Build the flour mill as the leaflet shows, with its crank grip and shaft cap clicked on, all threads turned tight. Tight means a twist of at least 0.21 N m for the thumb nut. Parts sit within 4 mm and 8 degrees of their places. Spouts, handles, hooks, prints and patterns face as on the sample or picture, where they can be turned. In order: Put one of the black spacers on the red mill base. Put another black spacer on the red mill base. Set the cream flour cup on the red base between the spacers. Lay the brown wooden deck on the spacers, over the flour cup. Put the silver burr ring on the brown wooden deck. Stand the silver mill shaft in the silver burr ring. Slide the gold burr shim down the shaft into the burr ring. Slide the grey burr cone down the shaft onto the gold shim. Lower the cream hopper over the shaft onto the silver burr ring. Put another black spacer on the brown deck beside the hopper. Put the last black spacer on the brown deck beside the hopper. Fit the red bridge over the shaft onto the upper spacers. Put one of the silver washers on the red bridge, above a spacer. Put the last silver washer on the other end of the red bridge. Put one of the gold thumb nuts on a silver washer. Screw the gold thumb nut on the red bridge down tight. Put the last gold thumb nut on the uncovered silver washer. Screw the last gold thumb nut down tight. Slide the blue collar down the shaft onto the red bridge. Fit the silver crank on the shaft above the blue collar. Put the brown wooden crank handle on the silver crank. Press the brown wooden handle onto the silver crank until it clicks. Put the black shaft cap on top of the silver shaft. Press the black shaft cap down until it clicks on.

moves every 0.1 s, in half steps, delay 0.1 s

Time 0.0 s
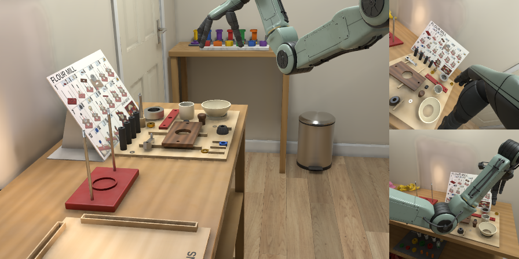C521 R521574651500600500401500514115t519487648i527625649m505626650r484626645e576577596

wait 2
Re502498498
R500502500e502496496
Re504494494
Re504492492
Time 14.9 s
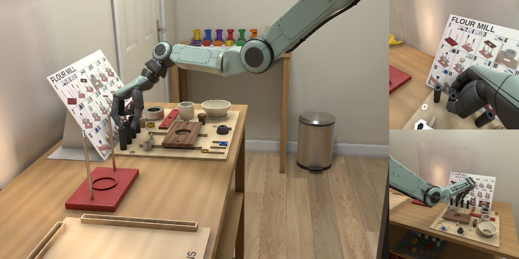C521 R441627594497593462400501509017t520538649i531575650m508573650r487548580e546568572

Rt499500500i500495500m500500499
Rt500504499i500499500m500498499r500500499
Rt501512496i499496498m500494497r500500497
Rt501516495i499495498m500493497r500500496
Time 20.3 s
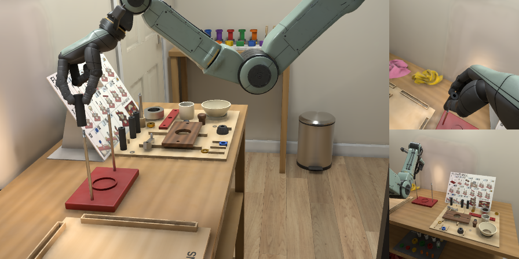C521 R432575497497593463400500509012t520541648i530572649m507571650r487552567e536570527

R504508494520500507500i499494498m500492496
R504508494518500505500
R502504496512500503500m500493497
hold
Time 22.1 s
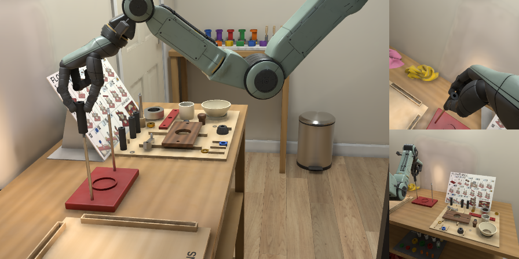C521 R432579497493597477400495508012t520541648i531572649m507571650r487552567e539572522

Rt498511497m500492497
R500502500i499495499
R500516500t498509498m500493497
R502534500i499496499
R502552500t499508498m501494497
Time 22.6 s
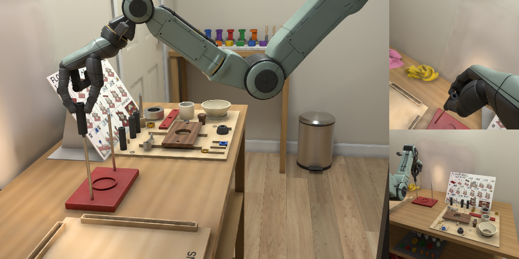C521 R432580497493597477400495508012t519540649i530572650m507571650r487552567e539572522

R500562500i500497499
R500570500
R500570500498500500500m500494497
R502570502494500500500t500508498
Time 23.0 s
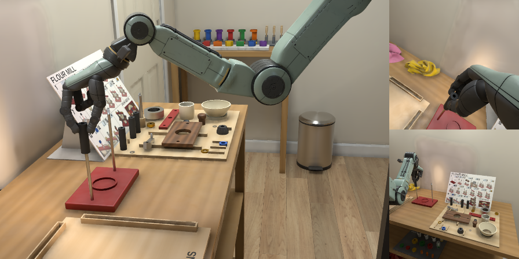C521 R432594497493597477400495508013t519540649i531572650m509571650r487552567e544576523

R500570502492500502500i499497499
R502572502492500502500
R502568502492500500500t500510497i499496499m499493497
R500562500494500500500
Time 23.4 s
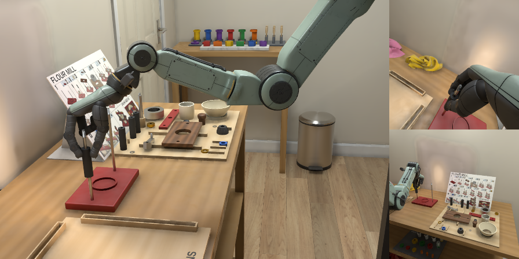C521 R432610497493596473400495508013t519540649i531572650m509572650r487552567e549580525

R500552500496500502500t501511497
R502538500t501510497i499495498
R502526500m500492497
R500518500t500508498i499496499m500493497
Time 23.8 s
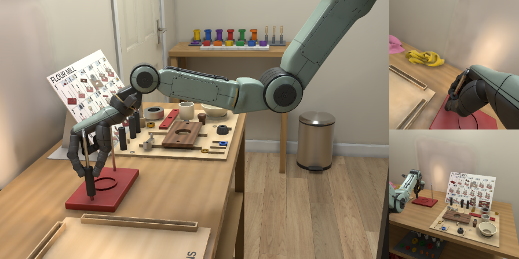C521 R432621497492595470400495508013t519540649i531572650m508572650r487552567e552582526

R500514500498500500500t500506498i499497499m500494497
R500508500
hold
Rm500495498
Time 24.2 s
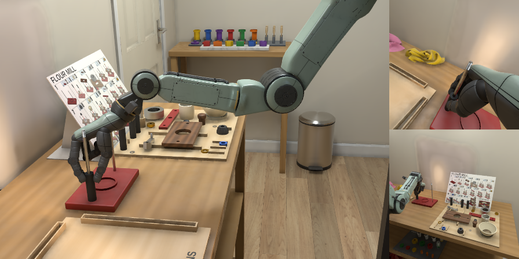C521 R432625497492595469400495508013t519540649i531572650m508571650r487552567e552583526

hold
Rt500506499m500496499
R500500500t500502500i500499500m500499500
R500502500t500499500i500501500m500501500
hold
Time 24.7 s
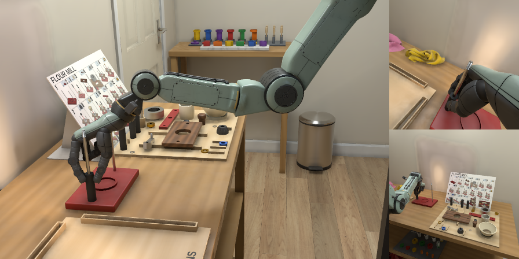C521 R432625497492595469400495508014t519539649i531573650m508572650r487552567e552583526

Rt500499500i500501500m500501500
Rt500499500i500501500m500501500
Rt500497500i500503500m500503500
Rt500493500i500507500m500509500r500498504
Rt500492500i500508500m500509500r500497507
Ri500505500r500497509
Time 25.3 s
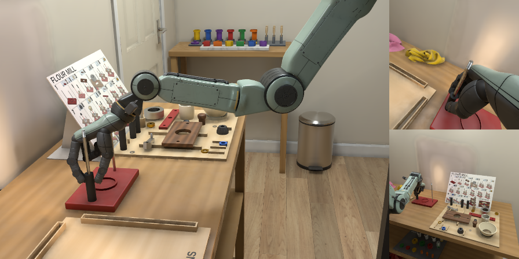C521 R432625497492595469400495508023t519535649i531577650m508577650r487551568e552583526

Rr500499507
R500496500t501500500i500499500m500499500r500500505
R502484500m500499500r500500503
R500464500t500501500
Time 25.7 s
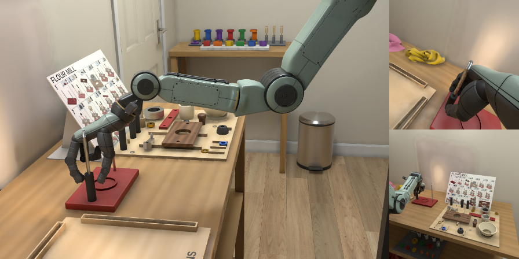C521 R432625497492595469400495508034t519530649i531582650m508582650r487549578e552583526

R500436502r500500501
R500412508
R501402518
R502404530500500498500
